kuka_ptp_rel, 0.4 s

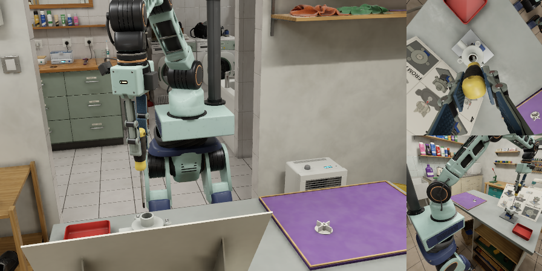R joints 32 37 20 65 -12 80 105, 579 -210 313, 0 0 -100, -88 48 0, 30. Torso joints 400. Base. Camera 1452 -252 636, -92 20 -34, 22 97 -2

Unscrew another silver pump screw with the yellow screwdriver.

PTP_REL {A1 -4.42, A2 -0.75, A3 -9.71, A4 0.14, A5 6.10, A6 -1.13, A7 37.64}
GRIP(0.0)
